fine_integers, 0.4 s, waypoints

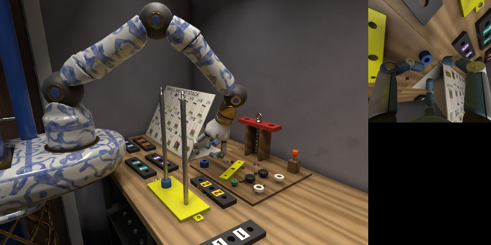R 491 -130 73, -14 43 -89, -26 85 45, 48, tips 0 -20 132, 33 19 143, -33 19 143. Base. Camera -6 -786 431, 50 82 -28, 85 -53 -3
49096,-13018,7336,4480,-29545,-6956,4840,0,-1995,13220,3310,1907,14283,-3320,1939,14306,0,0,0

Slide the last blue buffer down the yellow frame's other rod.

49095,-13017,7335,4479,-29544,-6957,5707,0,-2074,13135,3877,2253,14675,-3896,2276,14698,1,3,1
